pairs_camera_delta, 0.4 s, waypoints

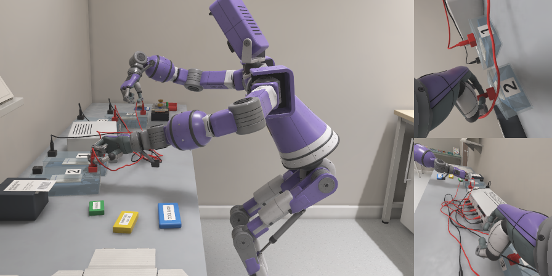R -312 -148 1835, 26 96 8, -55 21 -81, 10, tips 17 29 107, 18 65 108, 7 44 74, -10 40 66. L -355 73 1271, -70 46 -55, 70 25 -67, 0, tips 16 -37 107, 19 -56 109, 7 -45 63, -10 -43 55. Base. Camera 518, 4 -96 -27

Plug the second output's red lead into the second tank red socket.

R: position x=+0 y=+0 z=+0 grip=-1 thumb thumb_x=-1 thumb_y=-1 thumb_z=+0 index index_x=+0 index_y=+0 index_z=+0 middle middle_x=+0 middle_y=+0 middle_z=+0 ring ring_x=+0 ring_y=+0 ring_z=+0 | L: position x=+3 y=+0 z=+0 rotation rx=-0.1 ry=+0.2 rz=-0.5 grip=+1 thumb thumb_x=+2 thumb_y=-8 thumb_z=-4 index index_x=+2 index_y=+10 index_z=-5 middle middle_x=+0 middle_y=-1 middle_z=+0 ring ring_x=-1 ring_y=-1 ring_z=+0 | base forward=+0 left=+0 turn_left=+0.0
